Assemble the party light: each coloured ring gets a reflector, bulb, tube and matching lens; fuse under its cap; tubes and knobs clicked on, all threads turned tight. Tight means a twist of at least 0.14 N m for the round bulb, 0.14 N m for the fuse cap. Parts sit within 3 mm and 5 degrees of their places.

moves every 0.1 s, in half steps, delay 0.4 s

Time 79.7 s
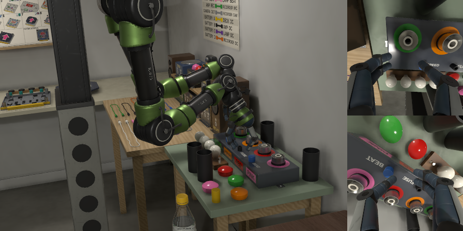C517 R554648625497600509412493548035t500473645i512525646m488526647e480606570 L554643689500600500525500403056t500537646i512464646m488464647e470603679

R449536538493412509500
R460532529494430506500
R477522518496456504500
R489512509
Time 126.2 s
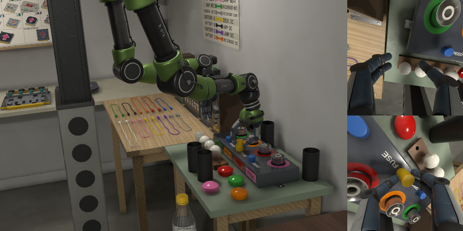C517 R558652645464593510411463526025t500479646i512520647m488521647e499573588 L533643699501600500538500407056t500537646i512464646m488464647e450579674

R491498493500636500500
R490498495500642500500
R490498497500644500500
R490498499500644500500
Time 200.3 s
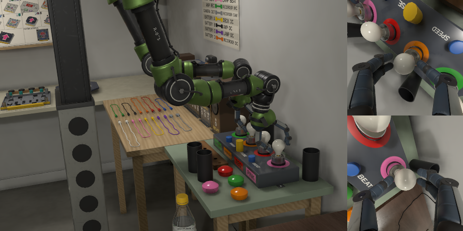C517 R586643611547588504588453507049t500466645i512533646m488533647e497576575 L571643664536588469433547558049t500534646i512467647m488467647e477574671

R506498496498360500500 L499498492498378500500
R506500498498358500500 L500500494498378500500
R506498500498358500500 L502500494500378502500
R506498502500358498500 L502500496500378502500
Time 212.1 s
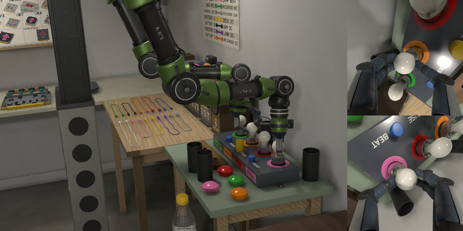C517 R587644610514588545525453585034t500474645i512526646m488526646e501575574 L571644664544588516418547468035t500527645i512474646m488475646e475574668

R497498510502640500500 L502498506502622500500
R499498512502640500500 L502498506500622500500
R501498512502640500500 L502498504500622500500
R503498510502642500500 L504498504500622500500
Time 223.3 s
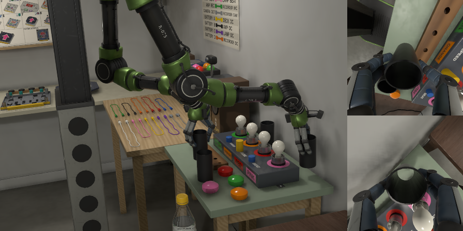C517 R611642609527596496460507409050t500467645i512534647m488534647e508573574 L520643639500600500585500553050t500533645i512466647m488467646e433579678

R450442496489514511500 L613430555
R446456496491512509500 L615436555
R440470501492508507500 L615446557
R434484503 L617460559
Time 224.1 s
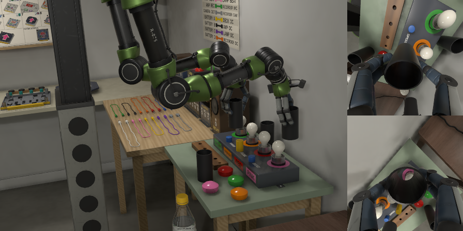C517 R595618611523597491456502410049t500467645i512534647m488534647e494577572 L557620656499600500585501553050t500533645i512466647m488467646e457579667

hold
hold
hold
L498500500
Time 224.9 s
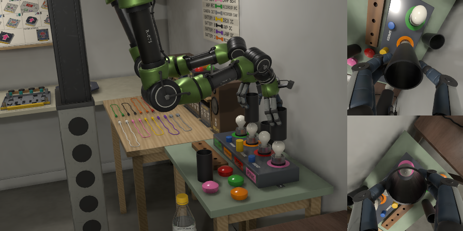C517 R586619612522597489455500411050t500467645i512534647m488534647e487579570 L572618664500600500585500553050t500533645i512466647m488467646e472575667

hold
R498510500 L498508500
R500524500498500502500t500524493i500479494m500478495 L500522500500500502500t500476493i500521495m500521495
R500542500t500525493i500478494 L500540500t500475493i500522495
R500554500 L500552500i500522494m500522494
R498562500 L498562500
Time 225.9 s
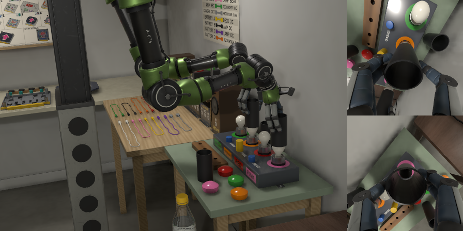C517 R587626612520597489455499411049t500467645i512533646m488534647e487579570 L572626664499600500585501553049t500533645i512466647m488467646e472575667

R498546500 L498548500
R498536500 L498536500
R498528498 L498530500
R498522498 L498522500
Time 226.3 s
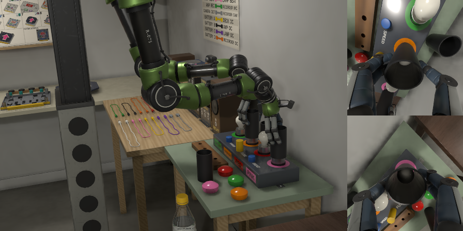C517 R586637612520597488455499411049t500467645i512533646m488534647e487579570 L572637664499600500585501553049t500533645i512467646m488467646e472575667

R496522498 L498522500
R498526500 L498526500
R498528500 L498528500
R498528498t500526492i500479496 Lt500474492i500521496m500520496
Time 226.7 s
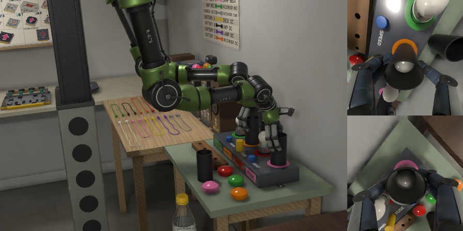C517 R587643612521597489455499411049t500467645i512533646m488534646e487578570 L572643664499600500585501553049t500533645i512467646m488467646e473575667

hold
R498516498 L498516502
R498506498 L496504500
R498498498 L496496500
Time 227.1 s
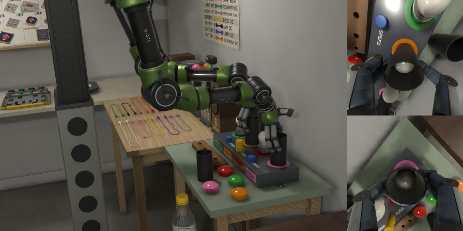C517 R587644612522597489455500411049t500467645i512533646m488534646e488578571 L572643664500600500585500553049t500533645i512467646m488467645e474574667

R498492498 L498490500
R496490498 L498490500
L496490500500500498500
hold
hold
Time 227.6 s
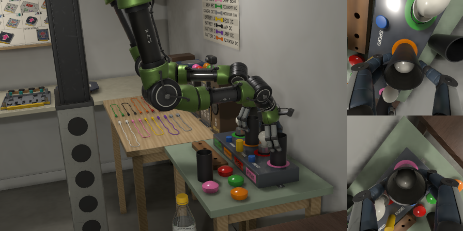C517 R587643612521597488455499411049t500468644i512534646m488534646e488579570 L572643664499600500585501553049t500533644i512466646m488467646e473575667

L498492498
hold
R496496500 L496496500
hold
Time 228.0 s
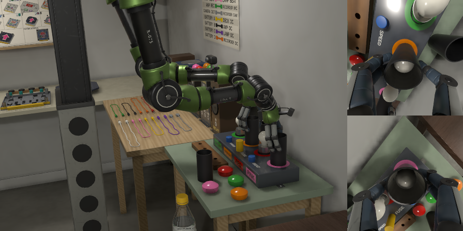C517 R587643612520597488455498411049t500468645i512533647m488534646e487579570 L572643664499600499585501553049t500533644i512466647m488466646e472575667

hold
R496496500500500500500 L496496500500500500500
Rt500516496i500487497m500487497 Lt500484496i500514497m500513497
Rt500503500i500498500m500498500 Lt500497500i500502500m500502500
Rt500499500i500501500m500501500 Lt500501500i500499500m500499500
Rt500498500i500502500m500502500 Lt500502500i500497500m500497500
Rt500497500i500503500m500503500 Lt500503500i500497500m500497500
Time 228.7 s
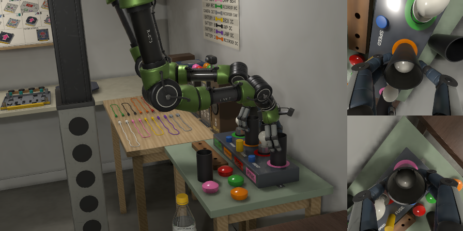C517 R587643612520597488455499411049t500467645i512533647m488534647e487579570 L572643664499600499585501553049t500533644i512466647m488466646e472575667

Rt500494500i500506500m500506500 Lt500506500i500494500m500494500
Rt500492500i500506500 Lt500507500
Rt500494500
hold
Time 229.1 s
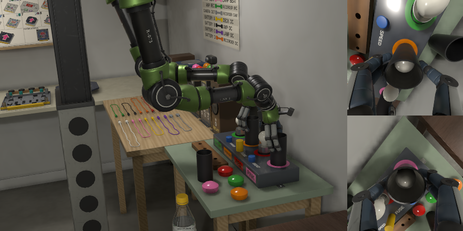C517 R586643612520597488455499411054t500465645i512535647m488536647e487578570 L572642664499600499585501553054t500536645i512464647m488465647e472575667

R498500498
R498490498 L498488500
R498464500 L498462500t500500501
R498438502 L500436500
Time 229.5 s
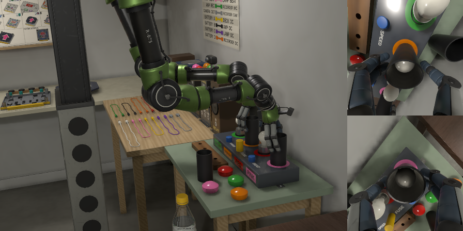C517 R586643612520597488455499411066t500458645i512541647m488541647e487578570 L572642664499600499585501553065t500542645i512459647m488459647e472575667

R496422502500498500500 L500420502500498500500
R482426501500490502500 L502424506500494500500
R454448502502474506500 L511442517498484500500
R418476502503456508500 L522462530496474500500
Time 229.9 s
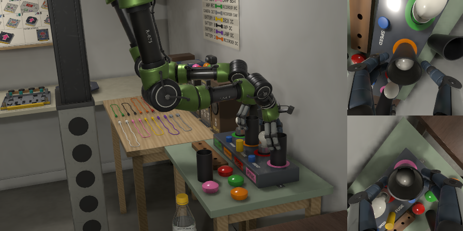C517 R586640612520597488455499411067t500457645i512542647m488541647e487579570 L572639664499600499585501553067t500543645i512458647m488459647e472575667

R384500503503436512500 L534476546494462498500
R360514503503422514500 L540486555492456499500
R348520506503416516500 L545492563494450496500
R344526506501412518500 L545500563494448496500
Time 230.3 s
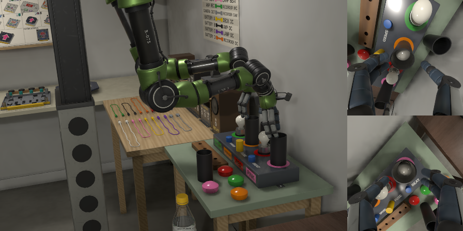C517 R582629612520598491463499407067t500457645i512542647m488541647e485579569 L573628666499600499582501557067t500543646i512458647m488459647e473575667

R344528508499412518500 L541514559496448494500
R344530508497412518500 L538530553497448492500
R346534506495414516500 L534552548499450490500
R358536505495420514500 L531566540501452490500
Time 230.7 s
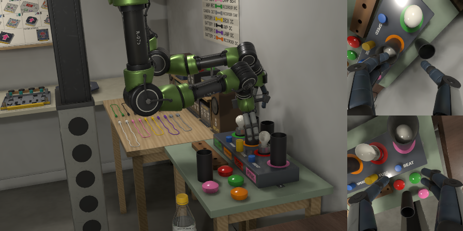C517 R560631613515599499505499400067t500457645i512542647m488541647e473580564 L581626675501600494565503576067t500543646i512458647m488459647e481572669

R382534503495434512500 L526568528503462490500
R416530500495452508500 L521556516505472492500
R450520500496472506500 L513536509
hold
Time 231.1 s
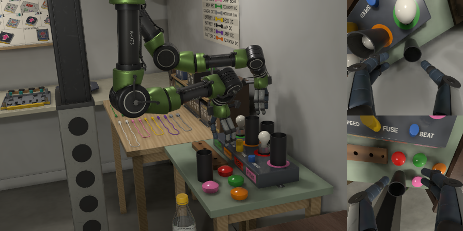C517 R534636614505600502553499415067t500457645i512542647m488541647e464579560 L588632684507600494539503592067t500543646i512458647m488459647e489568671

hold
hold
hold
hold
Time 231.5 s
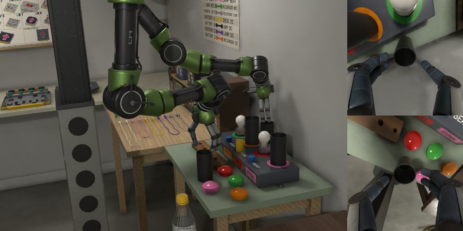C517 R521641614501600500573500432067t500457645i512542647m488541647e460578556 L591641687512599497525500597067t500543646i512458647m488459647e496563671

hold
R500500498
hold
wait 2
R500520500 L498518498
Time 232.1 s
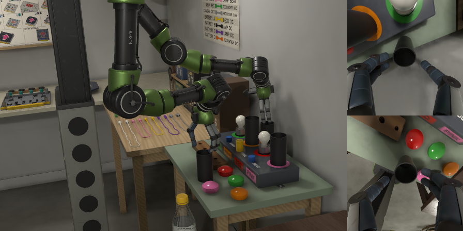C517 R520641614500600500574500433067t500457645i512542647m488541647e460578556 L591641687512599497524500597067t500543646i512458647m488459647e497563671

R500540500 L498538498
R500558500 L498556498
R498564500 L498564500
R498562500500500498500 L498562500
R498554500 L498554500
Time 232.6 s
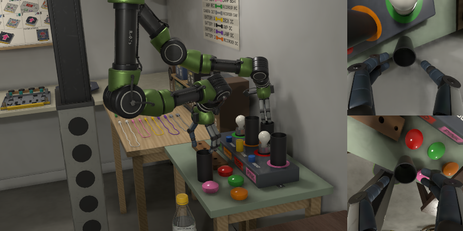C517 R520642614500600500574500433067t500457645i512542647m488541647e461578556 L591642687512599497524500597067t500543646i512458647m488459647e497563671

R498534500 L496534500
hold
hold
hold
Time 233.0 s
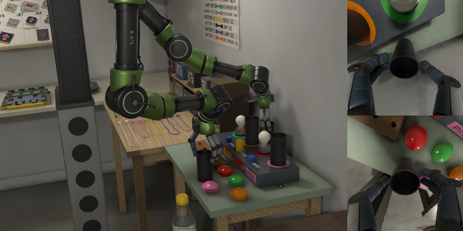C517 R521652614500600500574500433067t500457645i512542647m488541647e462579557 L592652687512599497524500597067t500543646i512458647m488459647e503559671

hold
hold
hold
Rt500504501i500496500m500496500 Lt500496500i500504500m500504500
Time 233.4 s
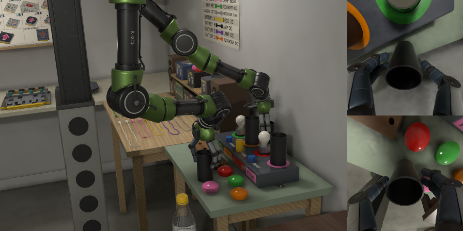C517 R521657614500600500574500433067t500457645i512542647m488541647e463579558 L592657687512599497524500597067t500543646i512458647m488459647e507555671

Rt500505501i500495500m500495500 Li500505500m500505500
Rt500505500 Lt500495500m500505500
Rt500505500i500495500m500495500 Lt500495500i500505500m500505500
Rt500505500i500495500m500495500 Lt500495500i500505500m500505500
R498500498t500505500i500495500m500495500 Lt500495500i500505500m500505500
Rt500502500i500495500m500495500 Lt500499500i500505500m500505500
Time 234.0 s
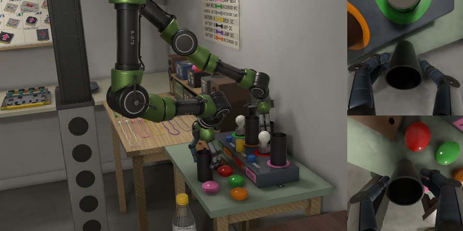C517 R521657614500600500574500433062t500460646i512539647m488539647e463579558 L592657687512599497524500597062t500540646i512461647m488461647e508554671

Ri500499500m500499500 Lt500495499m500503500
Rt500509498i500494499m500494499 Lt500487497i500509498m500509498
Rt500517495i500488497m500488497 Lt500478494i500514497m500514497
R498496502t500523494i500483496m500483496 L498494500t500478494i500516496m500516496
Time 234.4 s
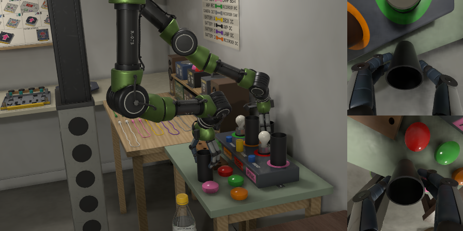C517 R521657614500600500574500433052t500464646i512534647m488534647e463579558 L591657687512599497524500597053t500536646i512465647m488466647e508554671

R504476504t500521494 L496478502500496500500t500478494i500517496m500517496
R515454509500502500500i500482496m500482496 L492454507502492498500i500518496
R541432517500506500500 L483422515506486496500
R566420527500512500500 L472394522509478491500
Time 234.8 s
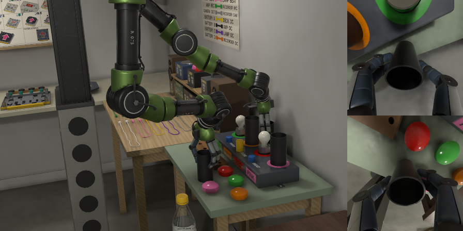C517 R521657614500600500574500433050t500466645i512533647m488534647e463579558 L592657687512599497524500597050t500534645i512466647m488467647e508554671

R591412537500516498500 L462378523509478491500
R608412542498518498500 L457374517506482494500
R618412545498518500500 L453386510502494498500
R622412547498518500500 L450400502496506500500
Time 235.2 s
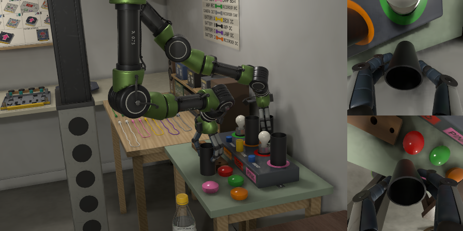C517 R525649616500600500573500431049t500467645i512533647m488533647e464579558 L591648688514599500519497598049t500533645i512466647m488467647e501560671

R622414547500518500500 L446420496492516503500
R622414549500520498500 L439434493492520505500
R624424549500520498500 L433454495494518506500
R626438552500520498500 L426472500496516506500
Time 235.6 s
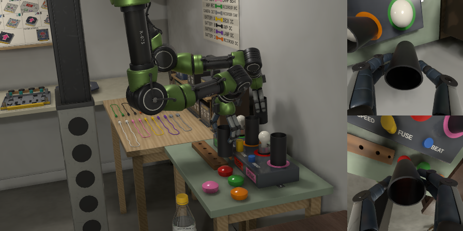C517 R543635623501600500565499424049t500467645i512533647m488533647e476580566 L584628691517598504511494599049t500533645i512466647m488467647e487569671

R612462548500516500500 L430490503496512506500
R589486539502512500500 L438502503498510506500
R556498526502508500500 L458506501498508504500
L476504500
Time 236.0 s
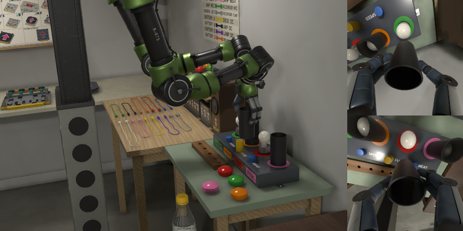C517 R564621631501600499556499417049t500467645i512533647m488533647e495577576 L574618690515599499521498598049t500533645i512466647m488467647e477573672

hold
R500500500
hold
hold
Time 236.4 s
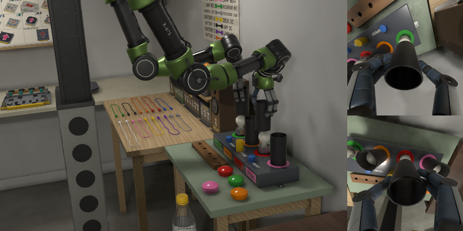C517 R579619638500600500551500414049t500467645i512533647m488533647e510571583 L565618691512599497527500596049t500533645i512466647m488467647e468576672

hold
hold
hold
L498498498
hold
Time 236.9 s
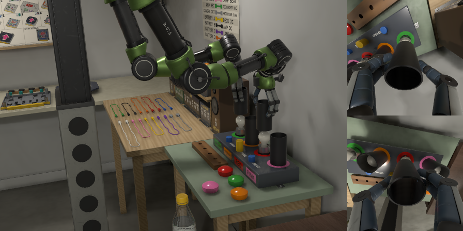C517 R579619638500600500550500413049t500467645i512533647m488533647e511570583 L564618691512599496527500596049t500533645i512466647m488467647e467577672

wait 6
R498510498498500500500t500523494i500480495m500480495 L498510498t500477494i500520495m500520495
R498522500t500524493i500478494m500478494 L500524498500500502500t500475493i500522494m500521494
R498540500t500525493 L500540498
R498552500 L500552500t500474492
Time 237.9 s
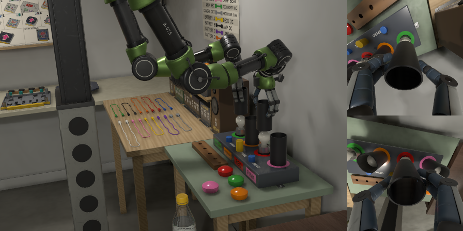C517 R579619638500600500550500413049t500467645i512533647m488533647e511570583 L564619691512599496527500596049t500533645i512466647m488467647e467577672

R498562498500500498500 L498562500
R498566498 L496566500
R498566498 L496566498
R498564498 L496564498
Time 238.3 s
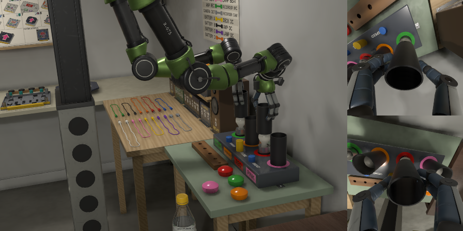C517 R579623638500600499550499414049t500467645i512532647m488533646e511570584 L564623691511599496527501596049t500534645i512467647m488467646e467576672

R498556500 L498556498
R498546500 L500548500
R498536500 L500536500
R498528498 L498528500
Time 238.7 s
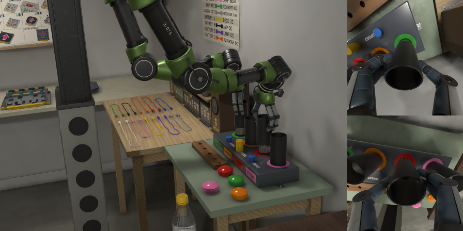C517 R579635638501600499550499414049t500467645i512532647m488533646e511570584 L564634691511599496527501596049t500533645i512467647m488467646e467577672

R498522498 L496522498
R496522498 L496520498
R498526498 L498524500
R498528498 L498526500
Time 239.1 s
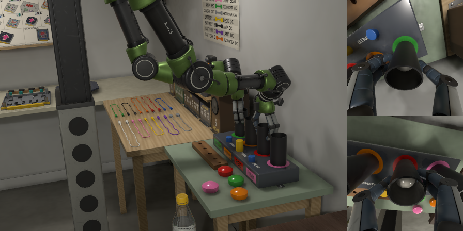C517 R579643638501600499550499414049t500467645i512532647m488533646e512569584 L564643691511599496527501596049t500533645i512467647m488467646e468576672

R498528498t500526492i500479495m500479495 L498526500
R498526498
R498516498 L498514500498500502500
R498506496 L498504500
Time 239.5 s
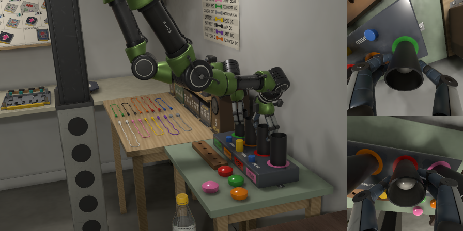C517 R579643638502600499550499413048t500467645i512532646m488533646e513569585 L564643691512599497527500596049t500533644i512467646m488467646e468576672

R500498498 L498496500
R498492498 L498488498
R498490498 L498488498
hold
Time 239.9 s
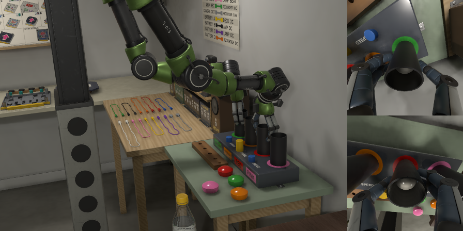C517 R579643638502600499550498413048t500468644i512533646m488533646e513569585 L564643691512599496527500596049t500533644i512467646m488467646e468576672

hold
hold
R496496498 L496496498
hold
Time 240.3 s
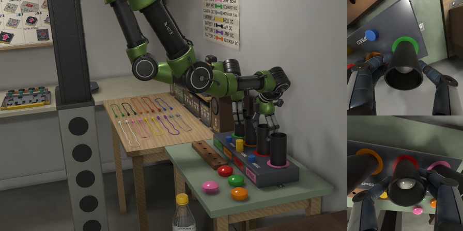C517 R579643638501600499550499413049t500467644i512533646m488534646e512570584 L564643691511599496527501596049t500533644i512466646m488467646e467577672

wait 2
Rt500522494i500482496m500482496 Lt500478494i500518496m500518496
Rt500509498i500492499m500492499 Lt500490498i500508499m500508499
Rt500499500i500501500m500501500 Lt500501500i500499500m500499500
Rt500498500i500502500m500502500 Lt500502500i500498500m500498500
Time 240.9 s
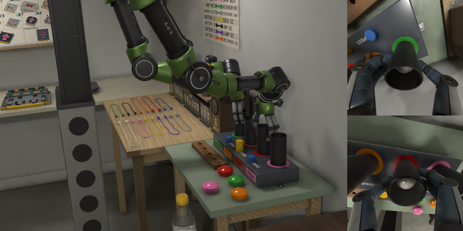C517 R579643638501600499550498414050t500467644i512533647m488534646e512570584 L564643691511599496527501596050t500534644i512466646m488467646e467577672

Rt500497500i500503500m500503500 Lt500503500i500497500m500497500
Rt500497500i500504500m500504500 Lt500503500i500496500m500496500
R498500498t500493500i500507500m500506500 Lt500506500i500494500m500494500
Rt500494501
Ri500504500m500503500 Lt500504501
Rt500498501i500501500
R498496500
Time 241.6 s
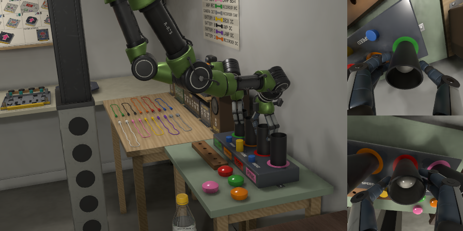C517 R579643638501600499550499414057t500463644i512537647m488538646e512570584 L564643691511599496527501596058t500538645i512462646m488463646e467577672

R498478500 L498480500
R498454500 L500454500
R500432500 L500432500
R498422500 L500420500500500502500
R488430495500508502500 L496424498
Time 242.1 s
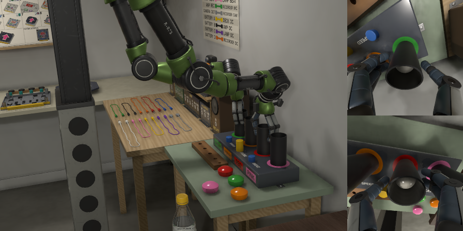C517 R579643638501600499550499413067t500457646i512542647m488541646e512569584 L564643691511599496527501596066t500543645i512459646m488459646e467577672

R473448490500518502500 L494432496
R446482478500538502500 L488440495500500504500
R421514468500556500500 L482440495500500506500
R401546460500568500500 L476446496503500508500
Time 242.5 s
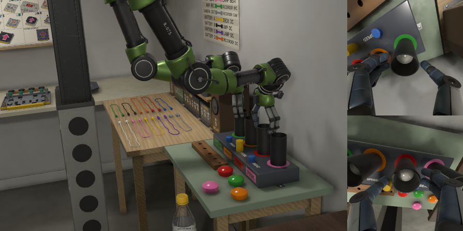C517 R579634638501600499550499413067t500457646i512542647m488541646e511570584 L564634691511599496527501596066t500543646i512459646m488459646e467577672

R392566458500574500500 L473456494503500508500
R392582458502574500500 L473472494503500510500
R397592460502572500500 L475484494
R403598461502570498500 L478494496503500508500
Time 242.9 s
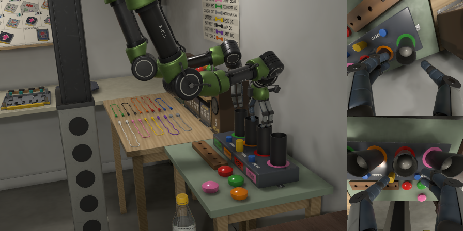C517 R572629635500600499534499406067t500457646i512542647m488541646e501574579 L563623690509600496527501596066t500543646i512459646m488459646e467577672

R411600465502566498500 L480500496503500508500
R428590471500556498500 L482504497
R446574478500544498500 L486506497500500506500
R467548489500528498500 L490504499
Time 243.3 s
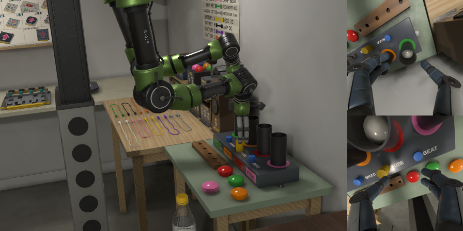C517 R555642628499600499491499400067t500457646i512542647m488541646e479579568 L558617690504600497527501596066t500543646i512459646m488459646e466577672

R481524493 L494502498
hold
hold
hold
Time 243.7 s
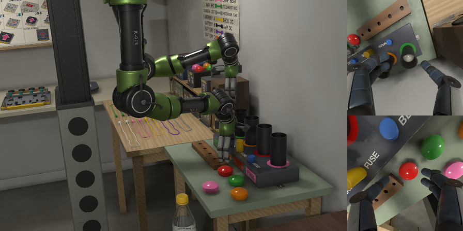C517 R542657623499600500458499409067t500457646i512542647m488541646e467579560 L555617689501600499527501596066t500543646i512459646m488459646e465577671

hold
hold
R498518498
R498538498
